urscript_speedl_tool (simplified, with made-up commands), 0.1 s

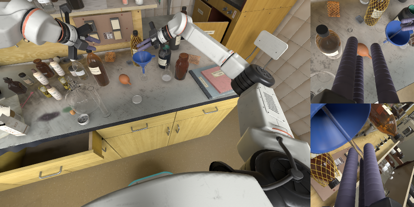R -86 397 652, -85 52 7, -8 0 -100, 13. L -271 304 538, 20 64 74, 93 -37 7, 28. Camera 625, 0 82 57, 100 0 0

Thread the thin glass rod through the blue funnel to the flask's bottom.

right: speedl(in_tool([0.018, -0.004, 0.012, 0.00, 0.00, 0.00]), a=5)
right: rq_move(236)
left: speedl(in_tool([0.000, 0.000, 0.000, 0.00, 0.00, 0.00]), a=5)
left: rq_move(194)
